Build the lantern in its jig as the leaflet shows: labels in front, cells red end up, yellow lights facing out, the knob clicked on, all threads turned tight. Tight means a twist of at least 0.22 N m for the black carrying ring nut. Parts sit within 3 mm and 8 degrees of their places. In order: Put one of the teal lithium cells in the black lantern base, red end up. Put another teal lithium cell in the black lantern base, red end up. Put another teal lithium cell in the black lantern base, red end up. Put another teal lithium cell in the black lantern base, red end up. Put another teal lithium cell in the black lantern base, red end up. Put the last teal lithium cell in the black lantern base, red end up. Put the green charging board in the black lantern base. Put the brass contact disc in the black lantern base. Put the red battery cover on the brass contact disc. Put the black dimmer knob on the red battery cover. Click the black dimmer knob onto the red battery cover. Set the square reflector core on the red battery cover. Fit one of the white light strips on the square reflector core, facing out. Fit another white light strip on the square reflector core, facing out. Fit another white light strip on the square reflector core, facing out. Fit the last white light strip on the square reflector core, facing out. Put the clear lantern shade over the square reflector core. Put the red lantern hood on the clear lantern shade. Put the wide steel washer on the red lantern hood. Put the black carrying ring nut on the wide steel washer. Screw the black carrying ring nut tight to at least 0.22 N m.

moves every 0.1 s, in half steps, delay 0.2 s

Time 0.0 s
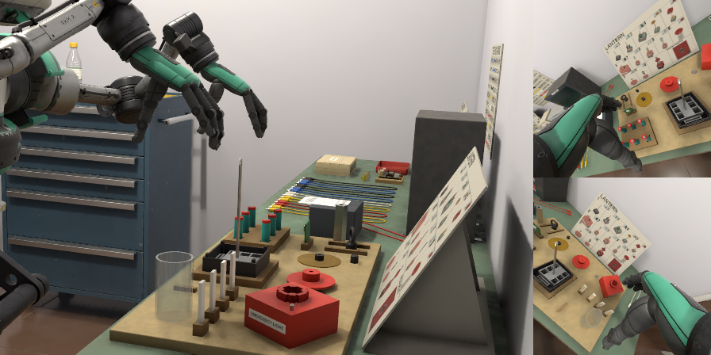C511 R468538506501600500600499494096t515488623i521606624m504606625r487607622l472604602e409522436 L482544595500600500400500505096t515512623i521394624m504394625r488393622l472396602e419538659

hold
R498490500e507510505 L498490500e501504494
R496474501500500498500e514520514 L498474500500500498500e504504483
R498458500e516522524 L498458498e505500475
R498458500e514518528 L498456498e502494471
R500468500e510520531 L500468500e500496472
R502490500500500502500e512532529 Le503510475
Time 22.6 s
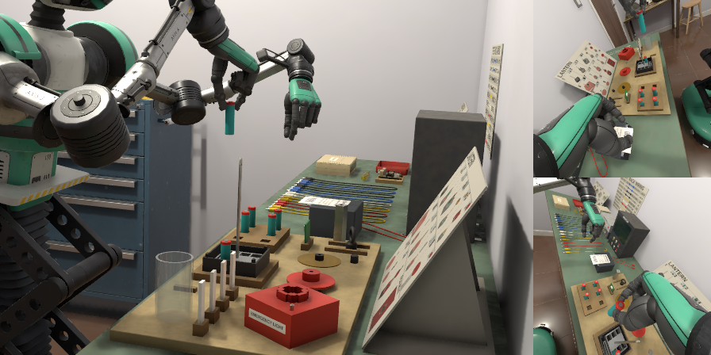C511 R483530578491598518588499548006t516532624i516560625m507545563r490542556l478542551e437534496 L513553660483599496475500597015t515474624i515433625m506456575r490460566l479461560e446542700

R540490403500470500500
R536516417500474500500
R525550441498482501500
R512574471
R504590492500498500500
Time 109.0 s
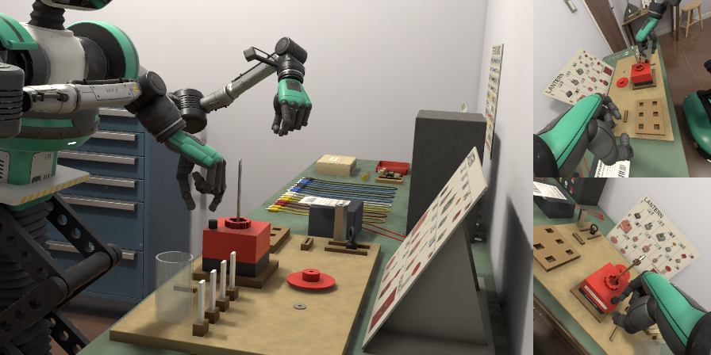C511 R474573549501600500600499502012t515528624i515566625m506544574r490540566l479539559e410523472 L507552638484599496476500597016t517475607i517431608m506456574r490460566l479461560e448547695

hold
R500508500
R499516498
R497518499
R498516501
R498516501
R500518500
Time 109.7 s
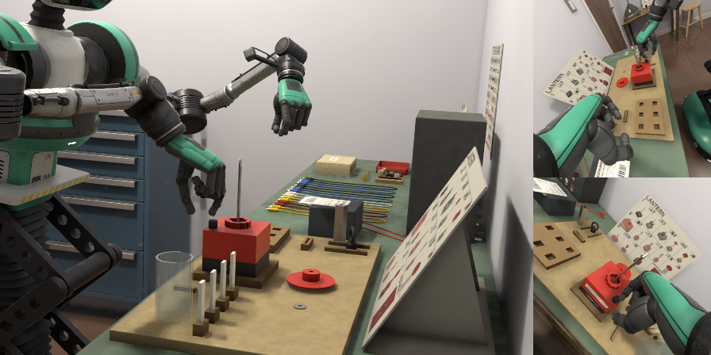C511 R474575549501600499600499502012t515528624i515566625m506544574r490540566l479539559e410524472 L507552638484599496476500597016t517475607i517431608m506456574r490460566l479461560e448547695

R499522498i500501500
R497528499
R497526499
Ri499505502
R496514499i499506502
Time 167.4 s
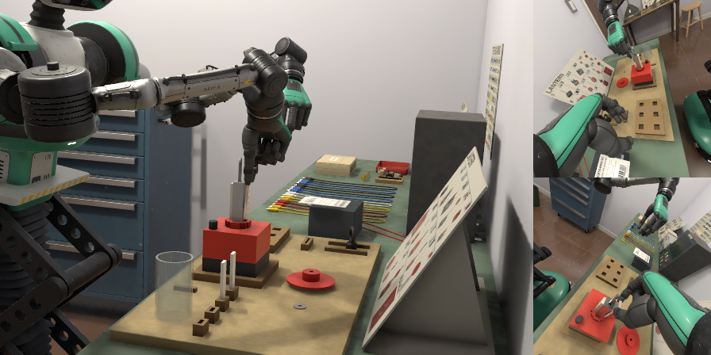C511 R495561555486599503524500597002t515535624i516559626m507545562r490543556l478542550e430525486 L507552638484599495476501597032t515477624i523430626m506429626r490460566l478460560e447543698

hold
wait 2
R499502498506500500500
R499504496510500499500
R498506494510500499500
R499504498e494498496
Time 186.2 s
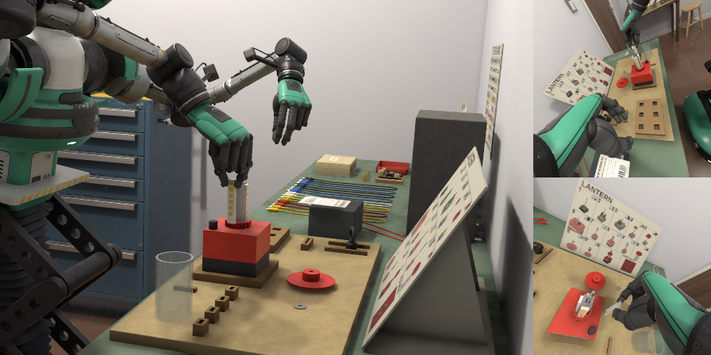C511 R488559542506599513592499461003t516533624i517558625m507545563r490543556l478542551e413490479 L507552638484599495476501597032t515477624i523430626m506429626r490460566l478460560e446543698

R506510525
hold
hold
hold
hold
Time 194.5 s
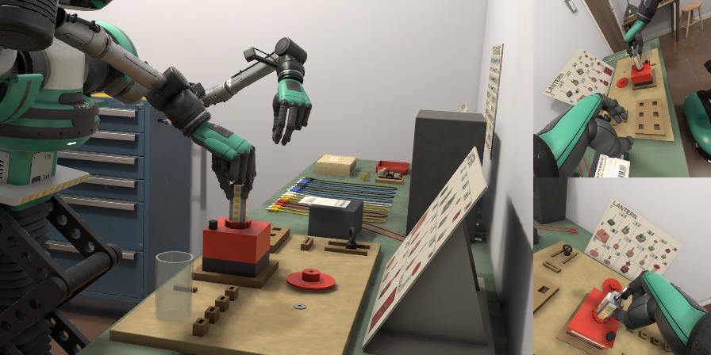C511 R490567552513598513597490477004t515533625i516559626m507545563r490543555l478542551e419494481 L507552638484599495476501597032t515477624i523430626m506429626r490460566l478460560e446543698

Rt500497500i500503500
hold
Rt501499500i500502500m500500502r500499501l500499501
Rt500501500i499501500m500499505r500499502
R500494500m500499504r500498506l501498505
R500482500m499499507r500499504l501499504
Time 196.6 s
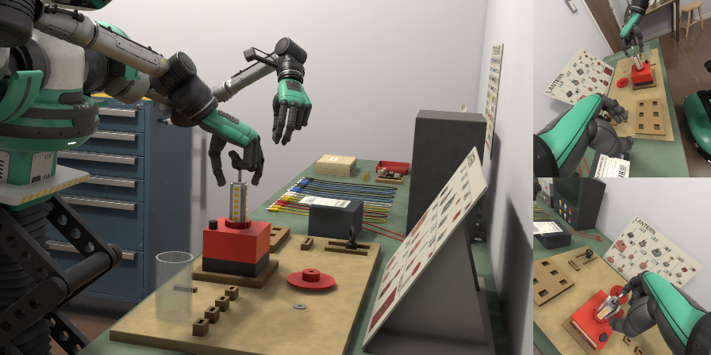C511 R490561553504599516599494512031t515515625i515579626m506543574r490541566l478539559e412493477 L507552638484599495476501597032t515477624i523430626m506429626r490460566l478460560e446543698

R505494509502422506500e527576491 Le500500500
R504496507504418507500
R505494509505412509500
R504494511504414507500
R502494512504428505500
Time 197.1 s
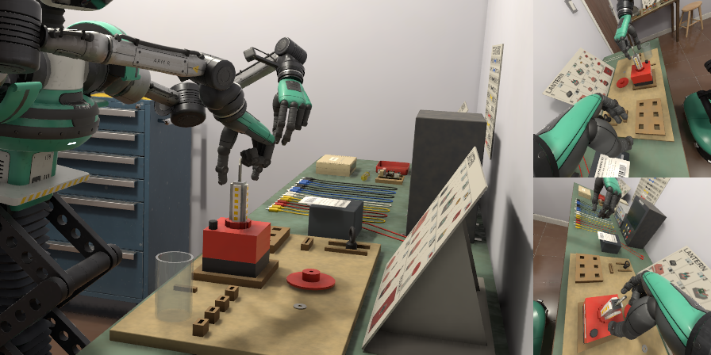C511 R491560554488598513571499570038t515510625i515583626m506543574r490541566l478539559e416504476 L507552638484599495476501597032t515477624i523430626m506429626r490460566l478460560e446543698

R502498508501446504500
R501510502501470502500e526506523
R500524500
R499528498
R497526499
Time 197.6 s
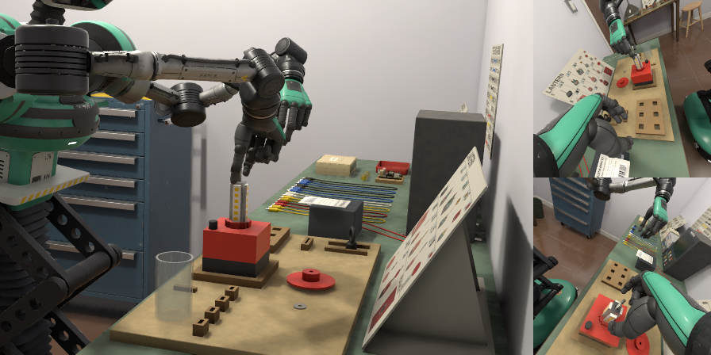C511 R491560556478597506524500597038t515510625i515583626m506543574r490541566l478539559e429511485 L507552638484599495476501597032t515477624i523430626m506429626r490460566l478460560e446543698

R500516500
R500506500
hold
hold
hold
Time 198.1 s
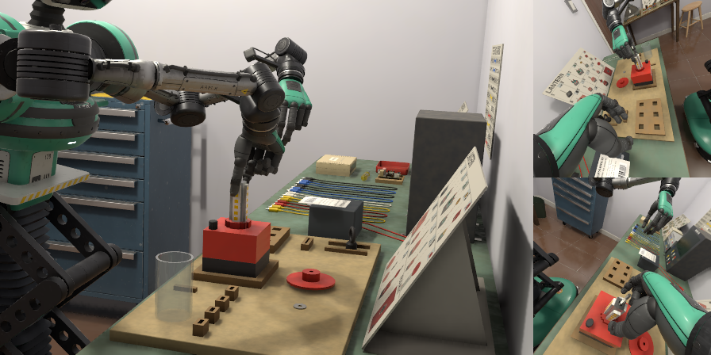C511 R491565556478597506524500597038t515510625i515583626m506543574r490541566l478539559e429513485 L507552638484599495476501597032t515477624i523430626m506429626r490460566l478460560e446543698

Rt500503500i499499500
Rt500509500i499493500
Rt500512500i500490500
Rt500511500i500489500
Rt500503499i500495499
Rt500499500i500497500
Rt500499500i500497500
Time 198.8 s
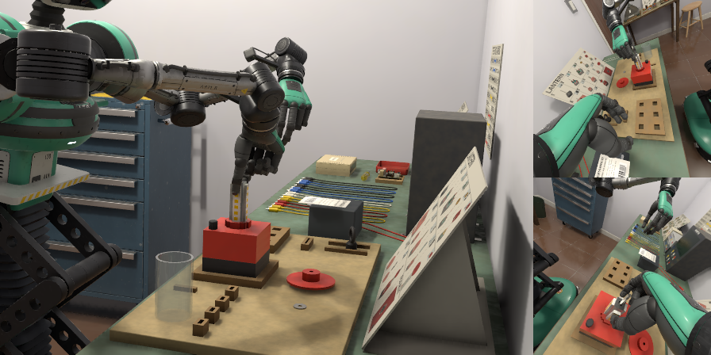C511 R491565556478597506524500597021t515522625i515573626m506543574r490541566l478539559e429513485 L507552638484599495476501597032t515477624i523430626m506429626r490460566l478460560e446543698

Rt500505499i500493499m500500499l501500499
Rt500502500i500498500m500501500l501500500
Rt500502500
hold
hold
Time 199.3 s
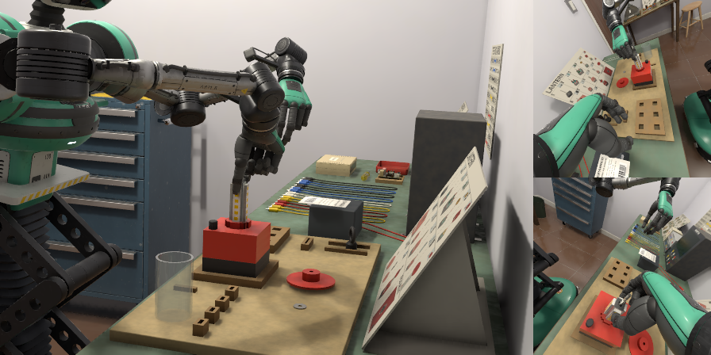C511 R491565556478597506524500597018t515524624i515569625m506543574r490541566l479539559e429513485 L507552638484599495476501597032t515477624i523430626m506429626r490460566l478460560e446543698

hold
Rt500495500i500505499
R500498500t500489500i500511499
Rt500484500i500515500
R500496500t500484500i500515500
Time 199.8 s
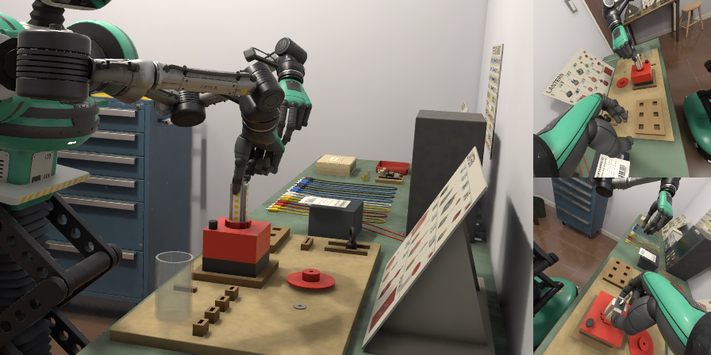C511 R491565556478597506524500597022t515521624i515572625m506544574r490541566l479539559e429513485 L507552638484599495476501597032t515477624i523430626m506429626r490460566l478460560e446543698

hold
R500494500
R501476496500502500500
R505458484500506500500
R517464448501520502500
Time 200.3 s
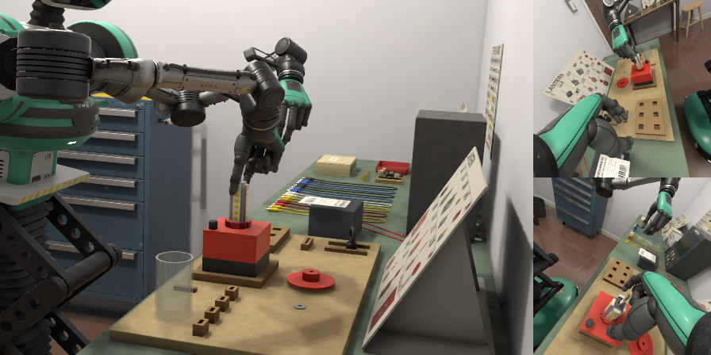C511 R491564556478597506524500597048t515504624i515590625m506544574r490541566l479539559e429512485 L507552638484599495476501597032t515477624i523430626m506429626r490460566l478460560e446543698

R527486414501536504500e462496468
R534502390501546504500e455496464
R530508385503548503500e450502464
R516514386503550503500e443506462
R493524389502552506500e427510456
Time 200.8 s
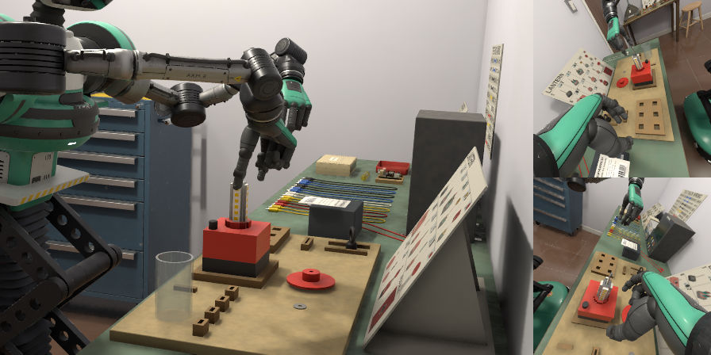C511 R497559538478597512548500588049t515503624i515590625m506544574r490541566l479539559e422511479 L507552638484599495476501597032t515477624i523430626m506429626r490460566l478460560e446543698

R465528398504554505500e404510451
R439532410503554503500e383512452
R417534426503550503500
R405536440503546503500
R399538449503542503500
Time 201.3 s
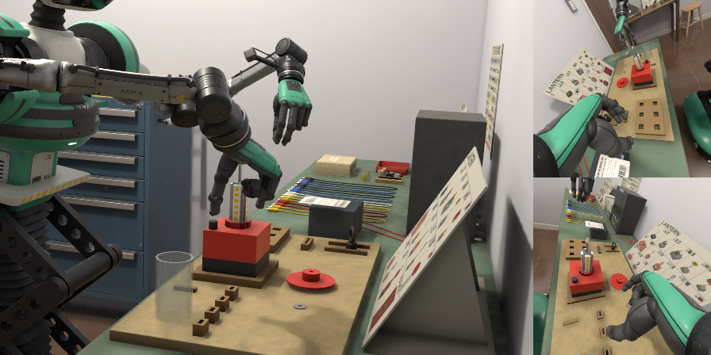C511 R490565513484596525582499557049t515503624i515590625m506544574r490541566l479539559e402513468 L507552638484599495476501597032t515477624i523430626m506429626r490460566l478460560e447543698

R407540454503540503500
R435544467503528501500
R465546482503514501500
R487532494501504502500
hold
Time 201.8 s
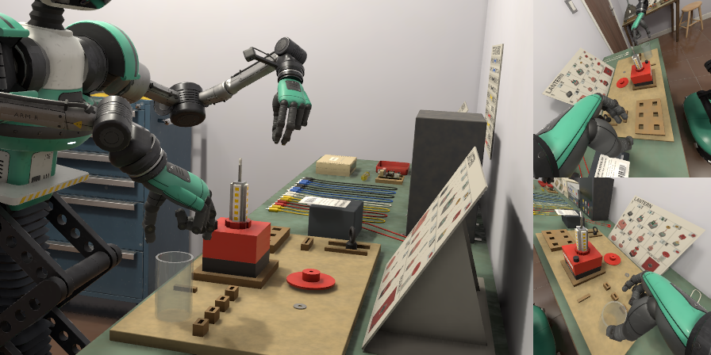C511 R470576502492594532596499529049t515503624i515590625m506544574r490541566l479539559e371518464 L507552638484599495476501597032t515477624i523430626m506429626r490460566l478460560e446543698

hold
hold
hold
R500500500
hold
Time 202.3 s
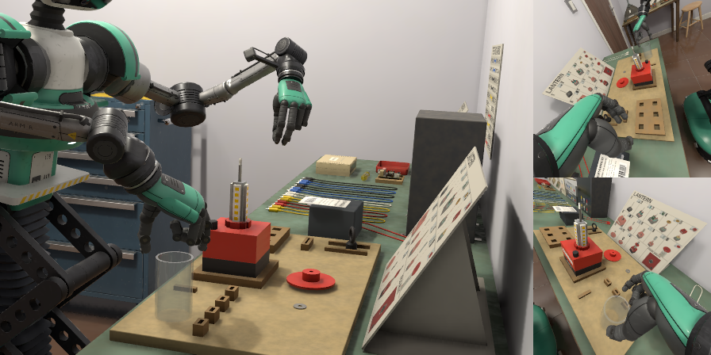C511 R469579502491594532596500528049t515503624i515590625m506544574r490541566l479539559e369519465 L507552638484599495476501597032t515477624i523430626m506429626r490460566l478460560e446543698

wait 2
R500514500
R500528500
R500534500
R500528500
R498518501
hold
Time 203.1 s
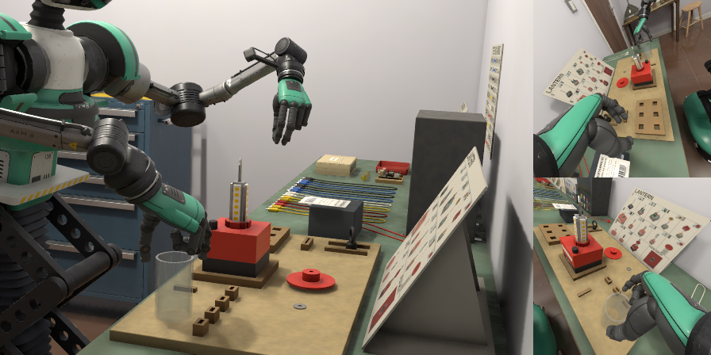C511 R469583502491594532596500528049t515503624i515590625m506544574r490541566l479539559e370519464 L507552638484599495476501597032t515477624i523430626m506429626r490460566l478460560e446543698

hold
R500498500
hold
L498498486500504500500t500505500i500494500m500495500
L491494465501506502500t500511500i500489500m500489500
L485488435501510502500t500512500i500488500m500488500
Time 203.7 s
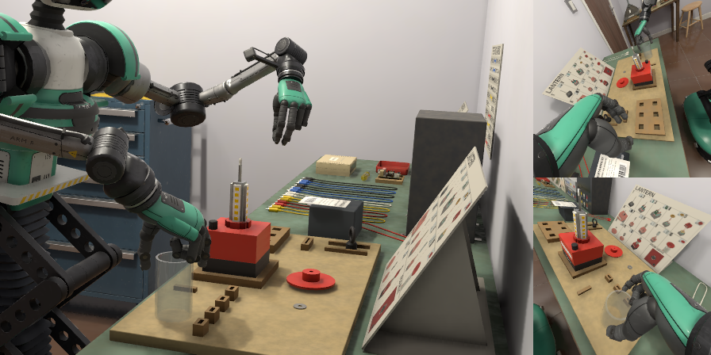C511 R469585502491594532596500528049t515503624i515590625m506544574r490541566l479539559e371519464 L507552638484599495476501597033t515477624i523430626m506429626r490460566l478460560e446543698

L479484410501514502500
L477482396499518503500
L478482392499520503500
L478482392499520503500
L478482392499518503500
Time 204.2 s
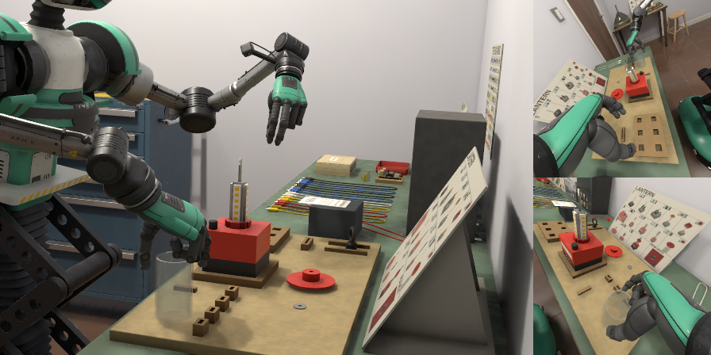C511 R469585502491594532596500528049t515503624i515590625m506544574r490541566l479539559e371519464 L503549618481598498488500599058t515489624i523417626m506417626r490460566l478460560e455545689

L476482392499518503500
L476482392499518503500
L476482392501518502500
L476482392501518502500
L476482392499518503500
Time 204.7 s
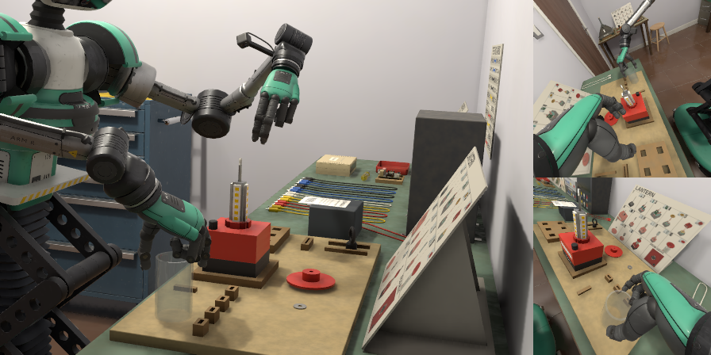C511 R469585502491594532596500528049t515503624i515590625m506544574r490541566l479539559e371519464 L497545591479598501504500600058t515490624i523417626m506417626r490460566l478460560e466545670

L476484392499518503500
L477492396498518501500
L479508404498518501500
L485536427498512501500
L491566461500506500500
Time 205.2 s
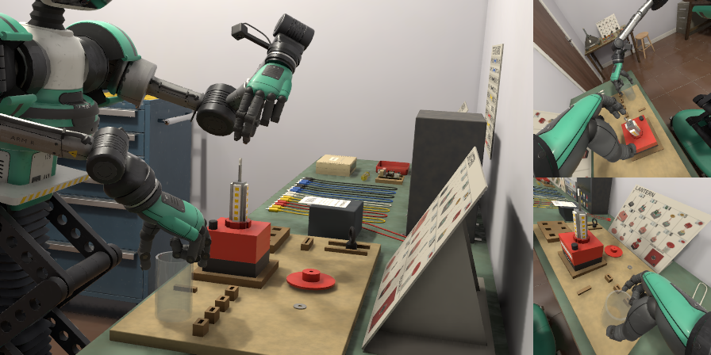C511 R469585502491594532596500528049t515503624i515590625m506544574r490541566l479539559e371519464 L492542565477597505521500598058t515490624i523417626m506417626r490460566l478460560e473540647

L496578489e489534510
L501568502
L501552504
L498540501
L500532500
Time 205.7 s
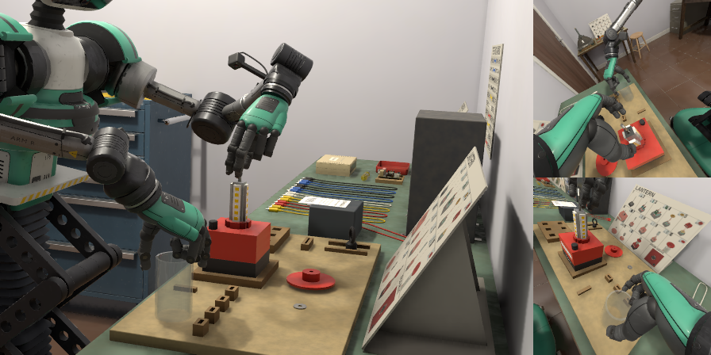C511 R469585502491594532596500528049t515503624i515590625m506544574r490541566l479539559e371519464 L490557557477597506525500597058t515490624i523417626m506417626r490460566l478460560e471545641

L500526500
L501520502
hold
hold
hold
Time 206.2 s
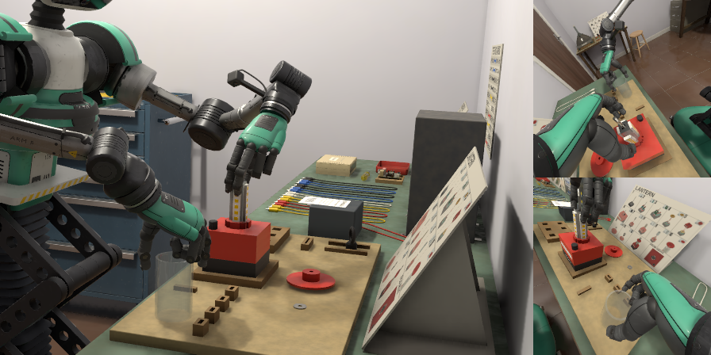C511 R469585502491594532596500528049t515503624i515590625m506544574r490541566l479539559e371519464 L490564557477597506525500597058t515490624i523417626m506417626r490460566l478460560e469548642

Lt500496500i500502500m500503500
Lt500491500i500508500m500509500
Lt500487500i500512500m500512500
Lt500499500i500501500m500501500
Lt500495499i500502499m500502499r500500499l501500499
Lt500499500i500503500m500503500r500501500l501500500
Lt500496500
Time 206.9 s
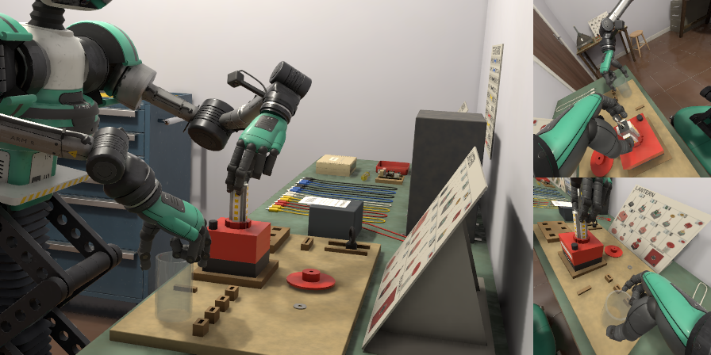C511 R469585502491594532596500528049t515503624i515590625m506544574r490541566l479539559e371519464 L490564557477597506525500597039t515480625i524426626m506426626r490460566l478460560e469549643

Lt500497500i500504500m500504500
Lt500496499m500502499r500499499
Lt500499500m500501500r500499500
Lt500499500i500502500m500502500
Lt500495499i500504499m500503499r500500498l500500498
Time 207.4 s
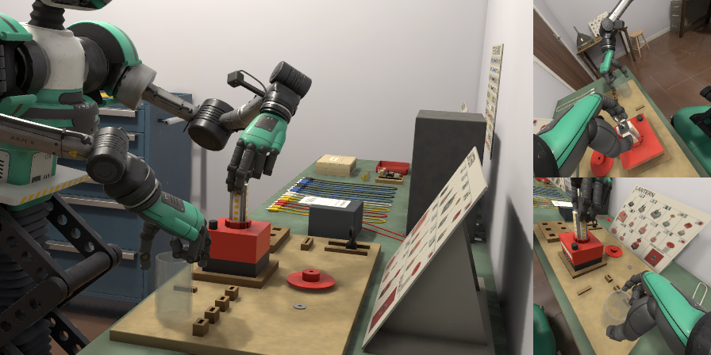C511 R469585502491594532596500528049t515503624i515590625m506544574r490541566l479539559e371519464 L490564557477597506525500597032t515476624i523430625m506430625r490460566l479460559e469549643

Lt500500501i501500500m501500500r499500500l500501500
Li500499500m500499500r500500501
Lt500502501i500498501r500500501l500500501
hold
Lt500505499i500495500m500495500
L500498500t500506499i500494499m500493500
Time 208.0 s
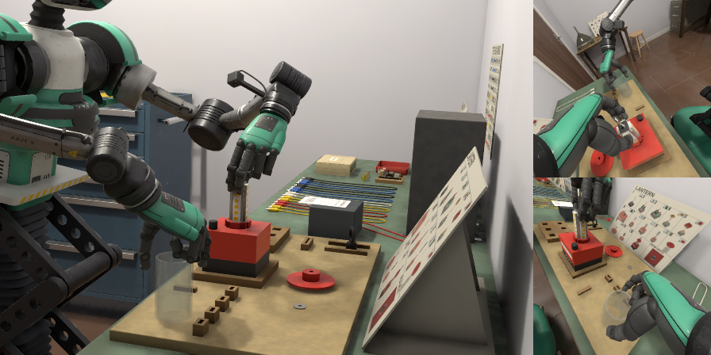C511 R469585502491594532596500528049t515503624i515590625m506544574r490541566l479539559e371519464 L490564557477597506525500597031t515476625i524430625m506430625r490460566l479461559e469549643

Li500495500
Lt500503500
L500498500
hold
L498492501
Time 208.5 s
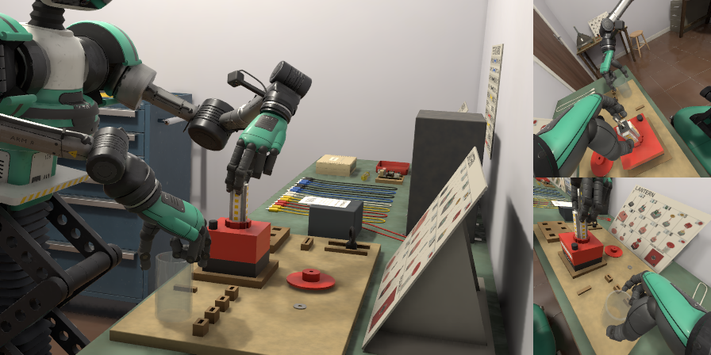C511 R469585502491594532596500528049t515503624i515590625m506544574r490541566l479539559e371519464 L490564557477597506525500597043t515482624i524424626m506424625r490460566l479461560e469549643

L498484501
L500476500
L500474500
L500478500
hold
